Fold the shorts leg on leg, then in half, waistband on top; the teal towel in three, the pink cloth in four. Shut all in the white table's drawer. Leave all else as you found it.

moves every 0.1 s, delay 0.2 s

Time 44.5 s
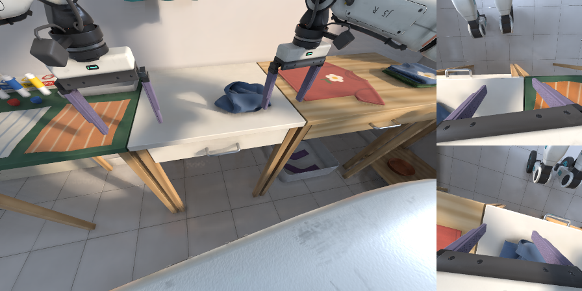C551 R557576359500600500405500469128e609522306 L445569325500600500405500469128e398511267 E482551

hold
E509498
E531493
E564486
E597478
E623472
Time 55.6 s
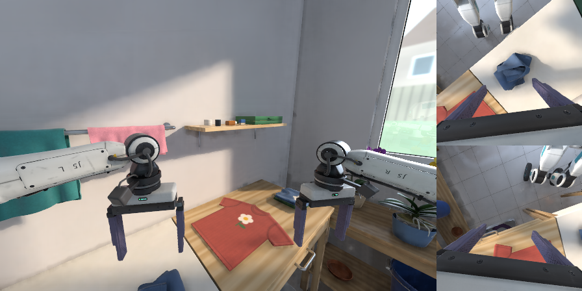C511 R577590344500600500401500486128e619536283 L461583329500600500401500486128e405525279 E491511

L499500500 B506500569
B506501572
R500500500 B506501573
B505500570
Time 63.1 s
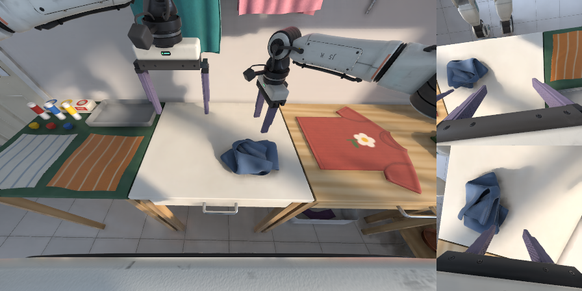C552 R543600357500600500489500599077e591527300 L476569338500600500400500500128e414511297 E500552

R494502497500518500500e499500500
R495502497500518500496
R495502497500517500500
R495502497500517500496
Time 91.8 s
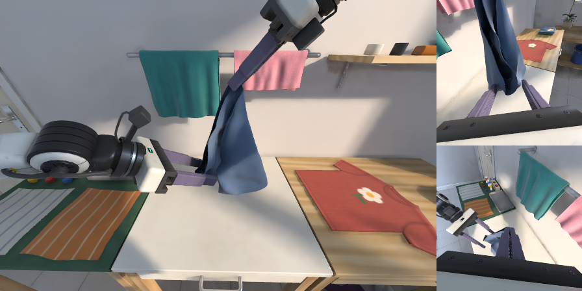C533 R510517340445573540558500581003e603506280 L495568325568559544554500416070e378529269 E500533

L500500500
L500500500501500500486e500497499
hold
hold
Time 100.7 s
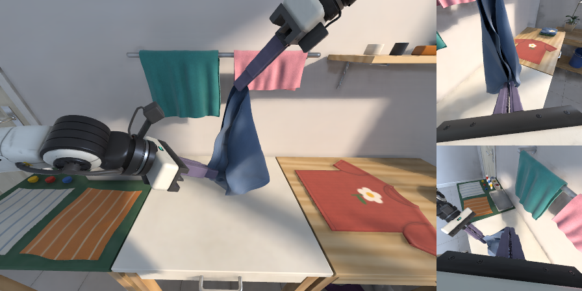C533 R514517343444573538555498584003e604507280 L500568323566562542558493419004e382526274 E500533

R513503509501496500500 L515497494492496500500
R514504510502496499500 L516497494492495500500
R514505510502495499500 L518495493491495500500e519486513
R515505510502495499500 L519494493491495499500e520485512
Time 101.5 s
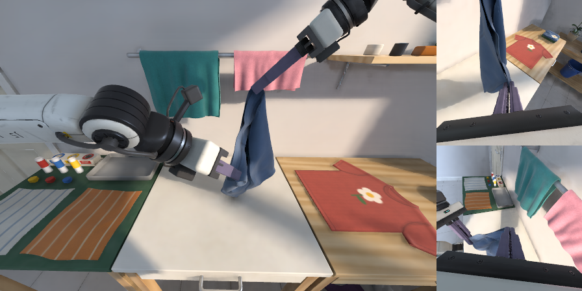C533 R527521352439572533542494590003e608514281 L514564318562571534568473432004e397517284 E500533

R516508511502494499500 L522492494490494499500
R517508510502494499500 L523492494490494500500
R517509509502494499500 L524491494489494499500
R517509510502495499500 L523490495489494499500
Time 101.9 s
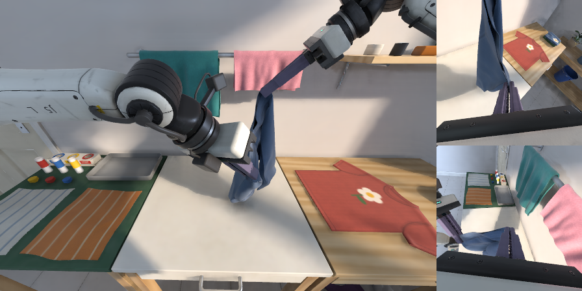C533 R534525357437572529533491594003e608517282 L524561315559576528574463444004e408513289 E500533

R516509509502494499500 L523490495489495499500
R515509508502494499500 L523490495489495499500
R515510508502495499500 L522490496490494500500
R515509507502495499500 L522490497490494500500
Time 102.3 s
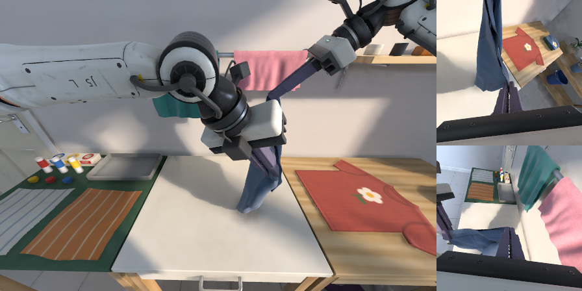C533 R541529361435572526524488596003e608520283 L534557312558580519578454458004e420510293 E500533

R515509506502494499500 L522490498490495499500
R514509506502495500500 L521491498491495499500
R513509505502495500500 L519491499492495499500
R513508504502496499500 L519491499492495499500
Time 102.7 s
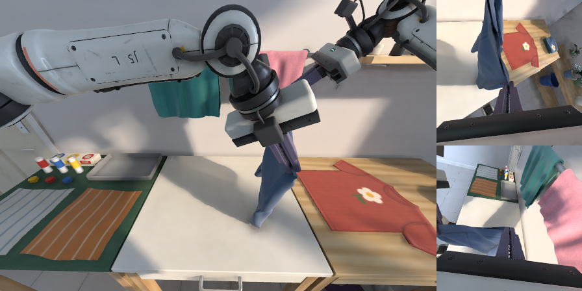C533 R548533364434572522516485597003e607521285 L544553311556582511581448473004e431508295 E500533

R511507504501496499500 L517492499492495499500
R510507503501496499500 L516492499493496500500
R509507503501496499500 L514493500494497500500
R508506502501497499500 L513493500494497499500
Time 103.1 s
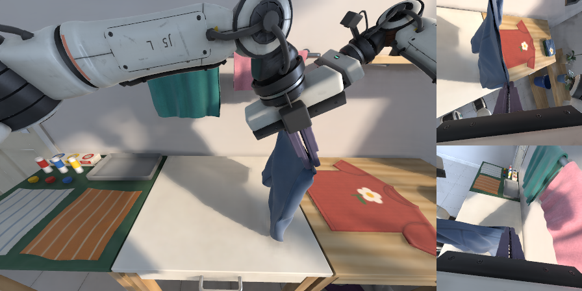C533 R553537366433572519510483598003e606523286 L552549311556583505582445486004e440507295 E500533

R507505502501497500500 L511494500495497499500
R506504502501498500500 L510495500496497499500
R505503501501498500500 L509496500497498500500
R504503501 L506497500497499500500
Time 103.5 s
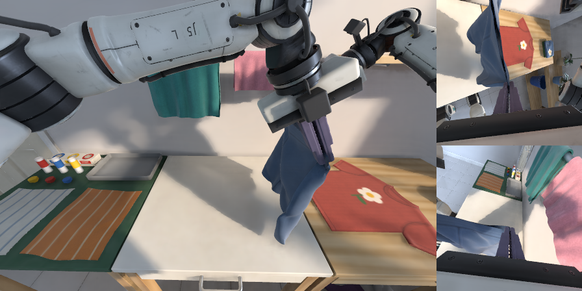C533 R557539366432572517505481598003e604523287 L557546311556583501583444494004e447507295 E500533

R503502501 L504498500
R501501500500499499500 L502499501499499500500
R500500500
R500499500501500500500
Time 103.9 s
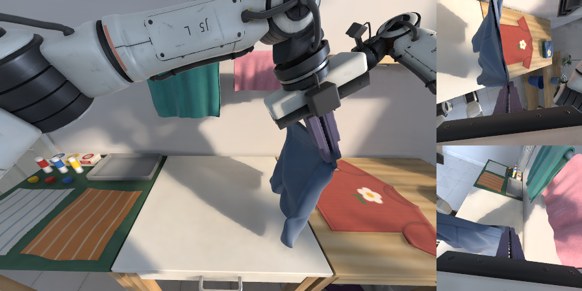C533 R558541367432572516503481598003e604524287 L560545311556583498583444497004e451507294 E500533

hold
hold
hold
hold
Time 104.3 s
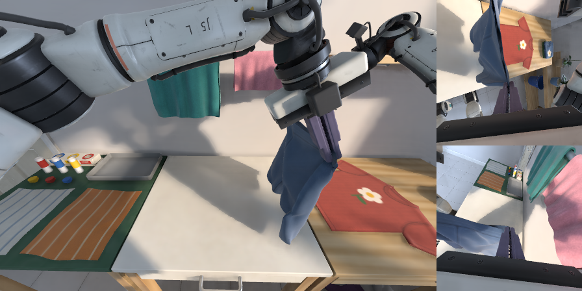C533 R558540367432572517502480598003e604524287 L560545311556583499583444498004e451507294 E500533

hold
hold
hold
hold
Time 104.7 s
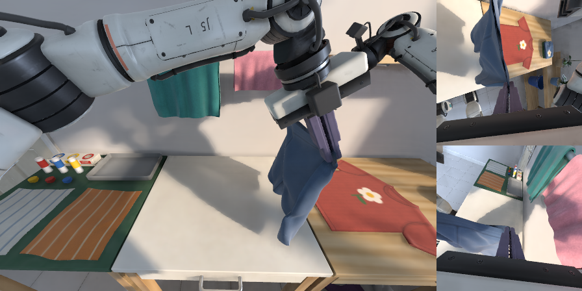C533 R558540367432572516502480598003e604524287 L560545311556583499583444498004e451507294 E500533

hold
hold
hold
hold
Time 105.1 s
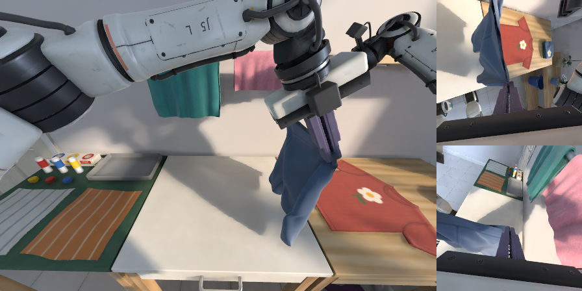C533 R558540367432572516502480598003e604524287 L560545311556583499583444498004e451507294 E500533

hold
hold
hold
hold
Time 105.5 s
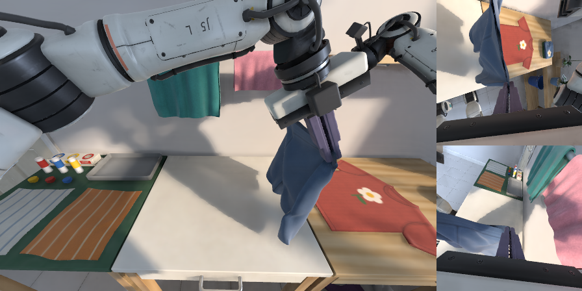C533 R558540367432572516502480598003e604524287 L560545311556583499583444498004e451507294 E500533

hold
hold
hold
hold
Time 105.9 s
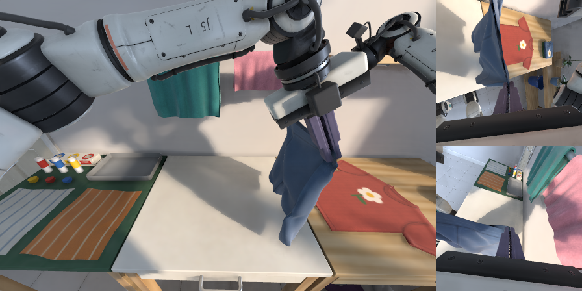C533 R558540367432572516502480598003e604524287 L560545311556583499583444498004e451507294 E500533

hold
hold
hold
hold
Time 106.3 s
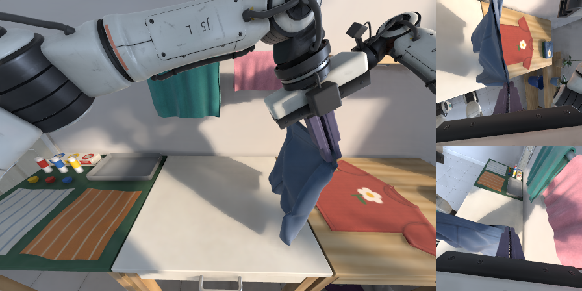C533 R558540367432572516502480598003e604524287 L560545311556583499583444498004e451507294 E500533

hold
hold
hold
hold
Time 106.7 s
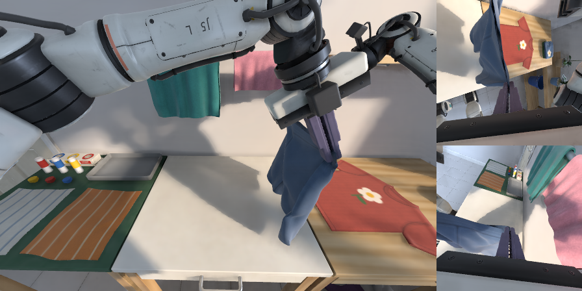C533 R558540367432572516502480598003e604524287 L560545311556583499583444498004e451507294 E500533

hold
hold
hold
hold
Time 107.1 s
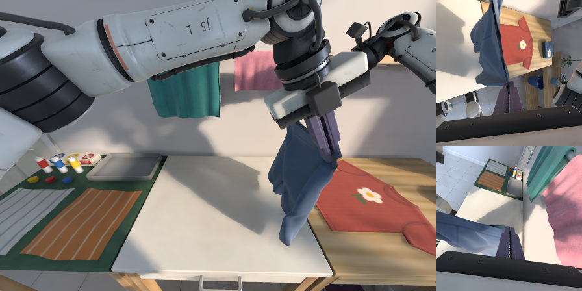C533 R558540367432572516502480598003e604524287 L560545311556583499583444498004e451507294 E500533

hold
hold
hold
hold
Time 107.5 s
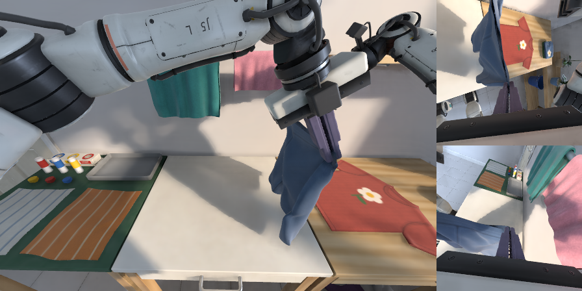C533 R558540367432572516502480598003e604524287 L560545311556583499583444498004e451507294 E500533

hold
hold
hold
hold
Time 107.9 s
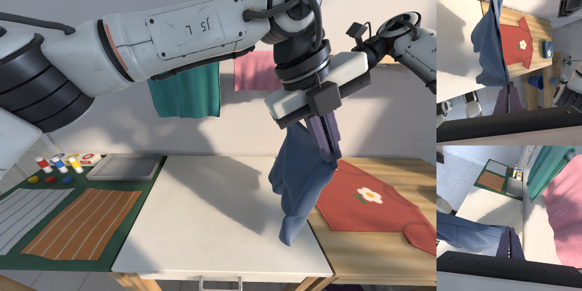C533 R558540367432572516502480598003e604524287 L560545311556583499583444498004e451507294 E500533

hold
hold
hold
hold
hold
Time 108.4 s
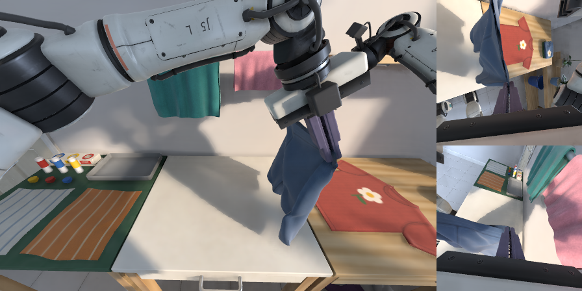C533 R558540367432572516502480598003e604524287 L560545311556583499583444498004e451507294 E500533

hold
hold
hold
hold
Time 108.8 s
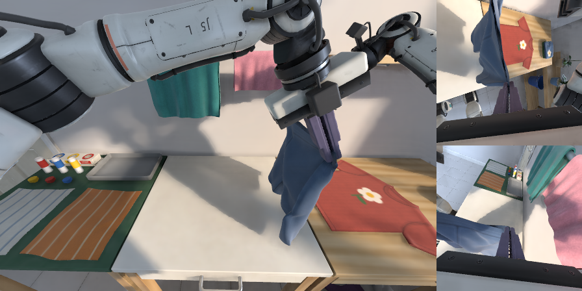C533 R558540367432572516502480598003e604524287 L560545311556583499583444498004e451507294 E500533

hold
R498502500 L498502499
R495504500 L495504499
R491507501 L491506500
R489508501 L488508501
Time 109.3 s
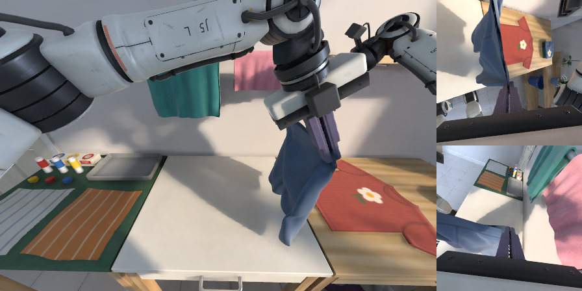C533 R558541367432572516502480598003e604524287 L559546311556583499583444498004e451507295 E500533

R486511500 L485511500
R482514500 L482514500
R478518501e502508501 L478518500
R474521501e501508501 L474521500e471507502
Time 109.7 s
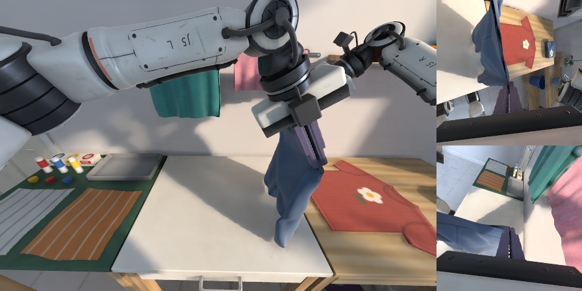C533 R552545367433572516502480598003e605527287 L554550311556583499583444498004e445509296 E500533

R473522500 L472522500
R473523500 L473522500
R474523501 L474523500500500499500
R475524501 L475524501500500497500
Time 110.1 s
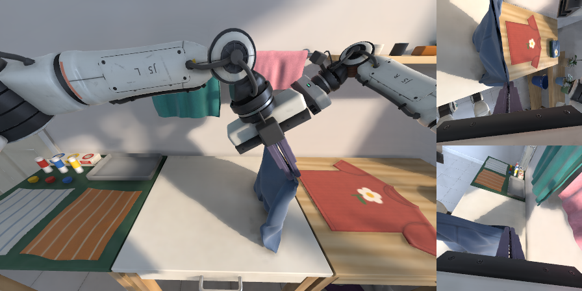C533 R541554367433572516502480598003e606531288 L543559311556583499583444498004e433512297 E500533

R476525501 L475525500499500497500
R476526500501500499500 L476525500499501497500
R476527500 L476526500500501497500
R475527501 L476527501500500497500
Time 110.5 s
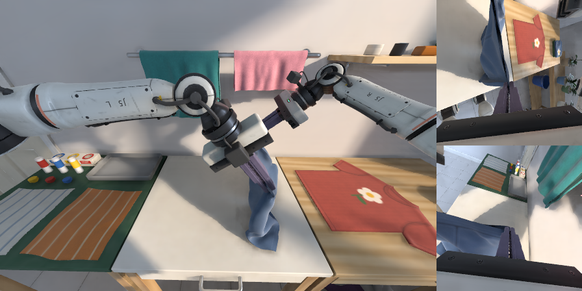C533 R530566367433572516502480598003e604536289 L532570311560580499580440498004e420520297 E500533

R476528501501500500500 L476527501500500497500
R476528501 L476527500500500497500
R476527500501500499500 L476528500500500497500
R476527500 L476527500500500497500
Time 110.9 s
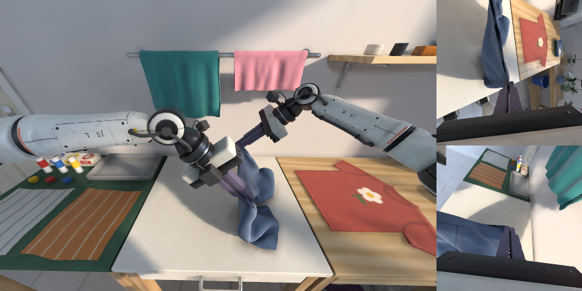C533 R519578368433572517502479598003e601541291 L521582312564577499577436498004e407529294 E500533

R476527501501501499500 L476526500500500497500
R476527501 L476525500499500497500
R477525500501500500500 L477524500499500497500
R477524500501500500500 L477523500500500497500
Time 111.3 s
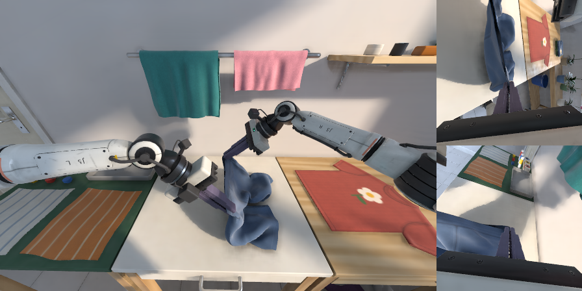C533 R508590368434573518502478598003e596546294 L510593312568574499574432498004e396538288 E500533

R477524501 L477522501500500497500
R476524501501500499500 L477521501500500497500
R475524501 L477521501500500497500
R474524501501501499500 L476521500500500497500
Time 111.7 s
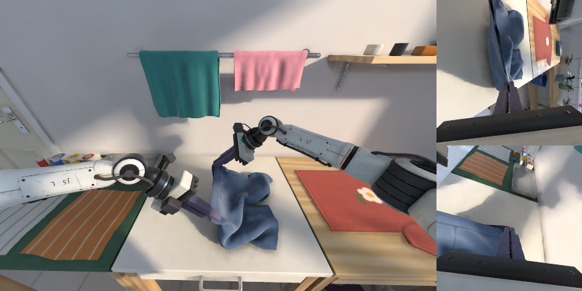C533 R498601368434573518502477597003e589551296 L500604312571570498570429498004e387546280 E500533

R475523501 L476521500500500497500
R476523500e480506504 L477520500500500497500
R477521501502500500500e479506503 L478519500500500497500e490508486
R478518501 L479516501500500497500e492506486
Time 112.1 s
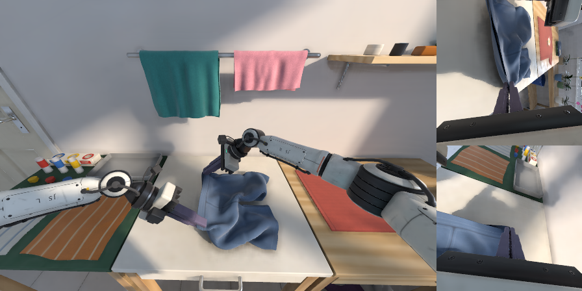C533 R487611368436574519502477597003e580555298 L490613313575567498567425498004e380552272 E500533

R481516500 L482513500500500497500e493506487
R483513500501501499500 L484510500500500497500e494504489
R485510501 L486508500e496503492
R487508501 L488506500
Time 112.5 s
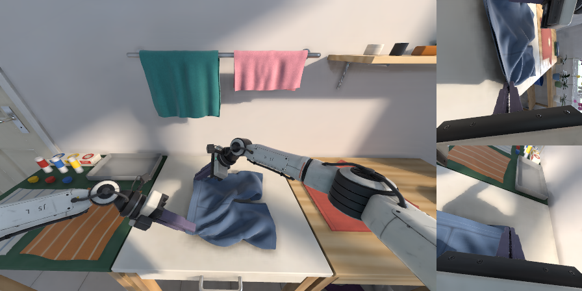C533 R478618368435574520502476597003e572558299 L482619313577563498563423498004e376555265 E500533

R489507500 L490505500
R490506500 L490504500499500500500
R491504501 L491503500
R493503500 L493502500
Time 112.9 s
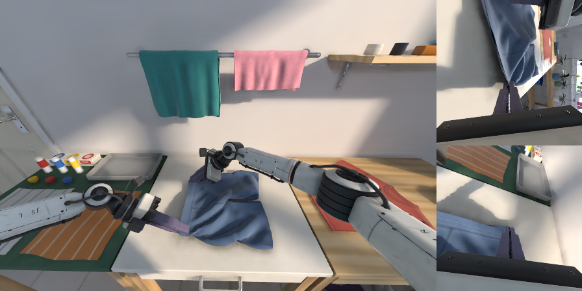C533 R472622369436574521503475597003e565560300 L476622313578562498562422498004e375556262 E500533

R496501500
hold
hold
hold
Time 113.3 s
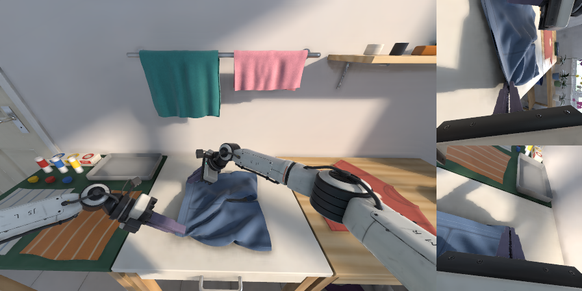C533 R469623369436574521503475597003e562561300 L474622313578562498562422499004e374556261 E500533

E500509
E500531
E500559
E500577
E500573
E500550
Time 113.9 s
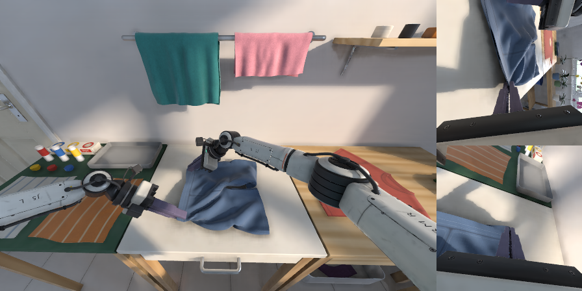C539 R469621370436574521503475597003e562558300 L474620314578562498562422499004e374554262 E500539

hold
hold
hold
hold
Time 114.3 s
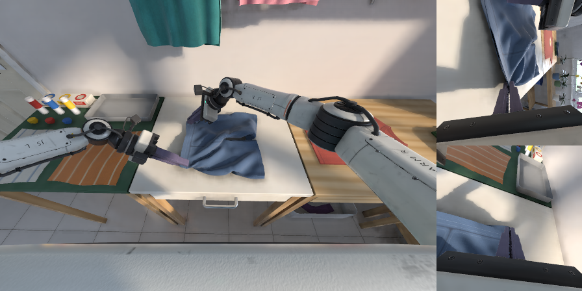C553 R469617373436574521503475597003e562554303 L474616317578562498562422499004e374550265 E500553

hold
hold
R500501500499499500510 L499500500500500500505
R500501500499499500507
R499501501500500500500
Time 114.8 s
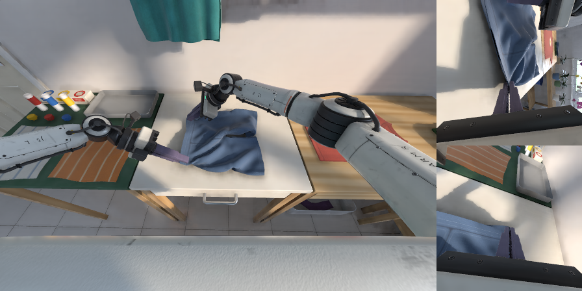C554 R469616373436574521502475597003e562554304 L474616317578562498562422499004e374549265 E500554

hold
R500500500501500500497
hold
R501500500500500500505
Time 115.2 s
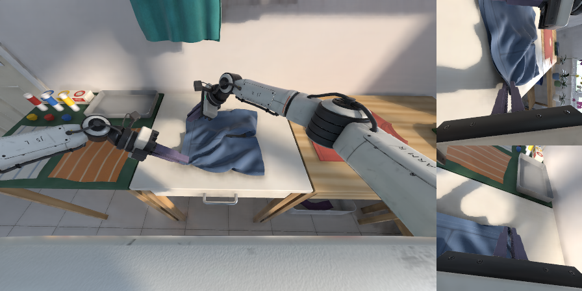C554 R469617373436574520502475597005e561554304 L474616317578562498562422499008e374549265 E500554

hold
hold
hold
R500500500500500500509 L500500500500500500509
hold
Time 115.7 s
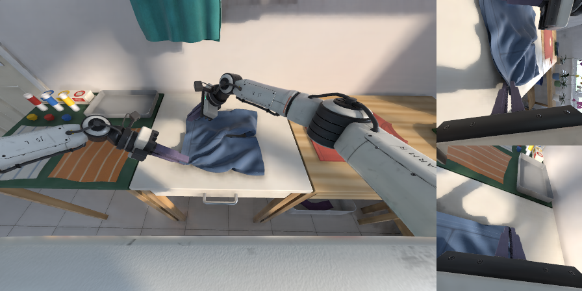C554 R469617373436574520502475597010e562554304 L474616317578562498562422499008e374549265 E500554

hold
hold
hold
hold
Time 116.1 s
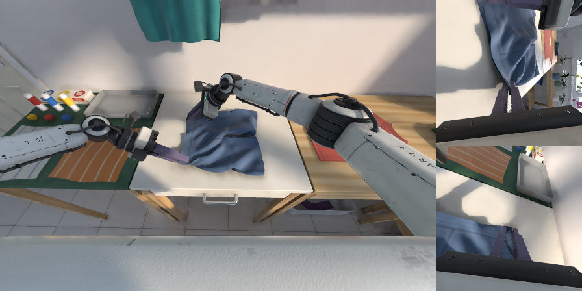C554 R469617373436574520502475597019e562554304 L474616317578562498562422499008e374549265 E500554

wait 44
R500500500500500500509 L500500500500500500508
hold
hold
hold
hold
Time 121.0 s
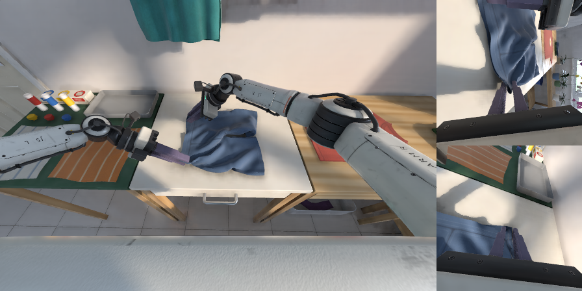C554 R469617373436574520502475597028e562554304 L474616317578562498562422499017e374549265 E500554

hold
R500499500500500500503
R500496500 L498499500
R501493500 L494497500500500500503
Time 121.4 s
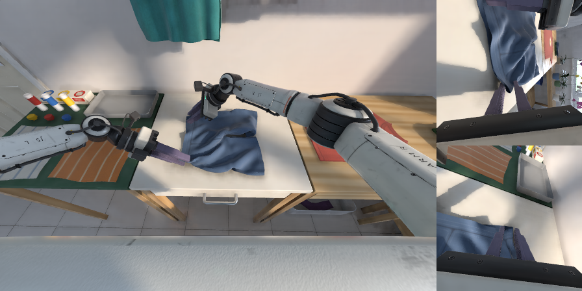C554 R469617373436574520502475597028e562554304 L474616317578562498562422499025e374549265 E500554

R502488500 L490494500
R502483500500500500505 L487491500
R503480500 L486490500
R504480500 L486489500500500500504
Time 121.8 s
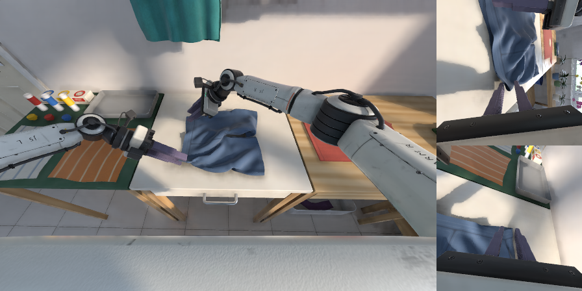C554 R470612373436574520502475597036e563552304 L470614317578562498562422499028e373548263 E500554

R505482500 L489489500
R506484500499500500503 L492490500501501500500
R509488497498501497500 L495492499503507503500
R512490493498501494500 L497493498506513506500
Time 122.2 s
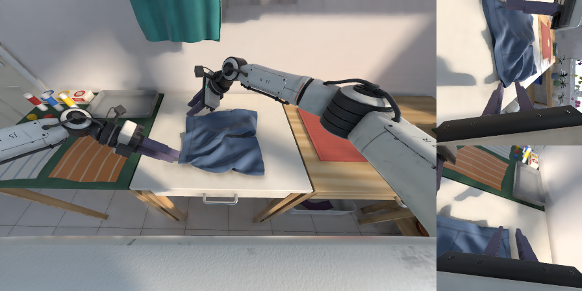C554 R472604373436574520502475597039e566548305 L465609317578562498562422498032e371546260 E500554

R516492489498501493500 L497493498507516508500
R521493485497501492500 L497492497508516508504
R525493480497500492500 L497492497508516508500
R527492477497500493503 L498492496508516507506
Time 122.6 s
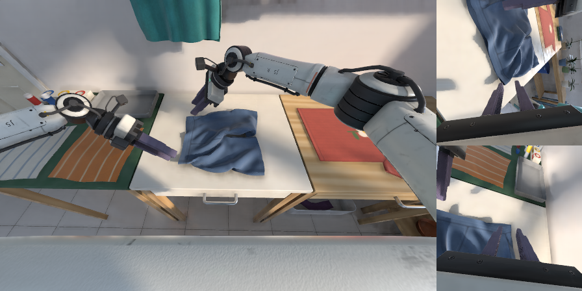C554 R478600369443580519502478598039e570542305 L463606316571570490567429479032e372544262 E500554

R530493474497501493500 L498493496507516507500
R532494472496501492500 L497493496507516508500
R532496471496501492500 L497493497508516508500
R532496471497500492500 L497495497508516508500
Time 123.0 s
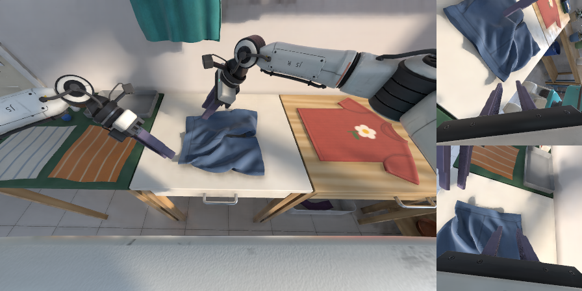C554 R490597359453587517501482598039e581535304 L462602315560578483566440455038e374542267 E500554

R532498471497500492500 L497496497508516507500e507490512
R532499472496501492500 L498496498507516507503e507490512
R531500473496501492500e519487490 L497497498507515508500
R530501474496500492500 L498498499508515508504
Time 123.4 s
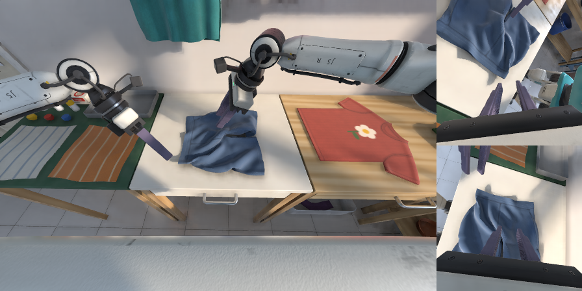C554 R504595346464592513500486599042e593529300 L461600314546587480558454433038e377539272 E500554

R530501473496500492500 L499499499508516507500
R531502472496501492500 L500499499507516507500
R532501472497501492500 L501498500508516508500
R533501471497501492503 L502498500508516508500
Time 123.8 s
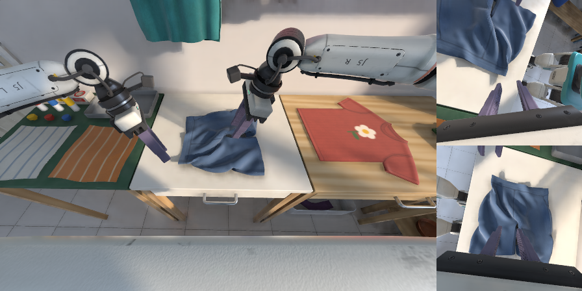C554 R518596334475596509500491600042e601525295 L460599313531593482544469416042e380536277 E500554

R533501470496501492500 L502499500508515508500
R533501470496501492500 L503499501508515507500
R534502469497501492500 L503499500507516507500
R534502468497501492500 L504499501507516508503
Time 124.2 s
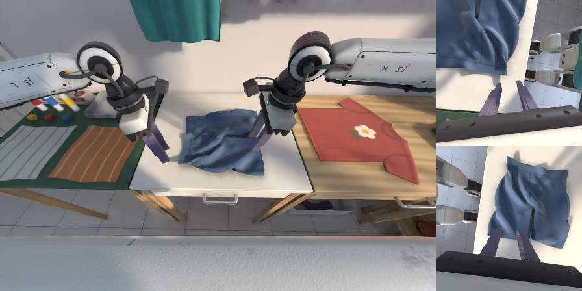C554 R532596321486599505501495600045e609523289 L461598313516598488526485405042e385533282 E500554

R535502468496500492500e519495481 L505500501508516508500
R533502470496500493500 L505500501507514507500
R520501481498501495500 L503500501504509504500
hold
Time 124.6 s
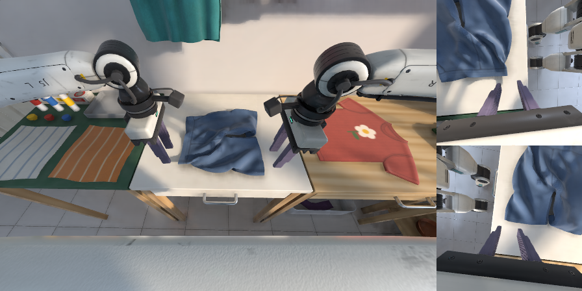C554 R547597307497600501502499600045e618521281 L463598313502600498503497400045e390531287 E500555

R500500500 L499500500
hold
hold
hold
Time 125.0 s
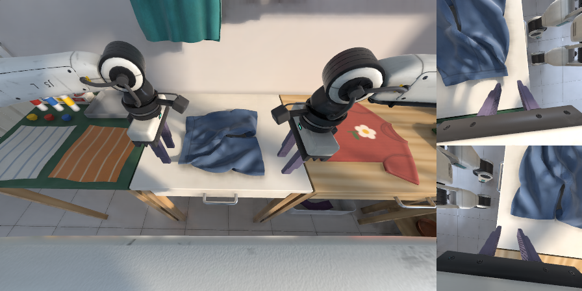C554 R551597304500600500503500600045e621521278 L463598314500600500497500400045e392530289 E500555

hold
B504500499
B517500498
B531500496
B538500496
